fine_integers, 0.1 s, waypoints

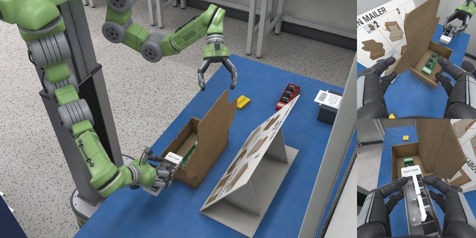R 524 -235 145, 16 80 -58, 98 -20 0, 30, tips 18 -25 145, 18 21 144, -18 33 146, -18 -34 147. L 536 107 249, 43 -65 -62, -84 -54 -2, 89, tips 18 52 147, 18 -52 147, -18 -52 147, -18 52 147. Base. Camera 1041 -869 1180, -41 58 -71, 85 53 -5
52446,-23458,14531,-18392,-15038,-9439,3012,1843,-2477,14479,1842,2135,14449,-1842,3306,14616,-1842,-3392,14653,53591,10651,24876,21995,-12186,10727,8861,1842,5226,14671,1842,-5235,14677,-1842,-5209,14665,-1842,5194,14663,0,0,0

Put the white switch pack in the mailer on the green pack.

52047,-17832,15468,-18289,-14960,-9431,2922,1842,-2455,14473,1842,2054,14375,-1842,2094,14415,-1842,-2124,14440,53672,10638,24857,21987,-12297,10654,8812,1842,5243,14669,1842,-5266,14675,-1842,-5241,14663,-1842,5229,14661,29,-36,-1
